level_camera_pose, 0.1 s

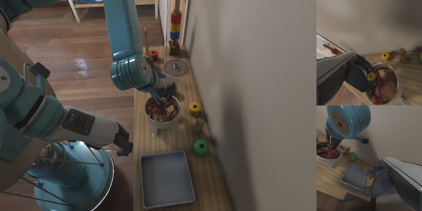R -110 343 136, 0 100 0, 99 0 -11, 36, tips 15 22 124, 24 72 126, 6 72 125. L 13 449 344, 0 100 0, -59 0 -81, 33, tips 15 -23 124, 24 -70 126, 6 -71 125. Base. Camera 586, -1 81 58, 100 1 0
R473586284500600500599500489036t500500500i500500500m500500500 L503612336500600500441500419033t500500500i500500500m500500500 B500500500

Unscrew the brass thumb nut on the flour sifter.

R473586284500600500599500489037t500499500i499500500 L503612336499600500408499461033
